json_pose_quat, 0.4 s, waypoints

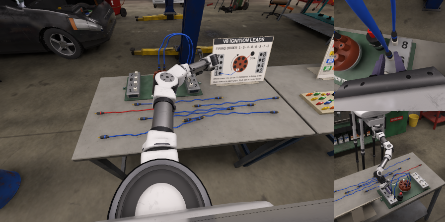R 980 -245 103, 66 30 -69, 43 -90 2, 25. Base. Head -6 52. Camera 245 -8 612, 61 -6 -79, -11 -99 0
{"arm": {"position": [0.980, -0.245, 0.103], "rotation": [0.076, -0.896, -0.206, -0.386], "gripper": 0.025}, "base": [0.000, 0.000, 0.000], "head": [-0.105, 0.906]}

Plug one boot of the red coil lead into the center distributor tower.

{"arm": {"position": [0.925, -0.225, 0.124], "rotation": [0.019, -0.908, -0.296, -0.297]}}
